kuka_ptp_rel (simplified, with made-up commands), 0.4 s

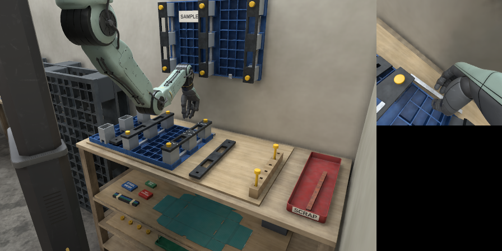R joints -33 35 71 -2 -87 7, 624 363 911, -28 -13 -95, 86 41 -31, 25, tips 19 34 148, 30 78 150, 8 78 150, -13 49 80. Torso joints 705. Base. Camera -136 -790 1447, 51 76 -40, 83 -56 -3

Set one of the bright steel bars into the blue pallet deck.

PTP_REL {A1 0.96, A2 4.63, A3 -17.36, A4 0.08, A5 12.69, A6 1.03}
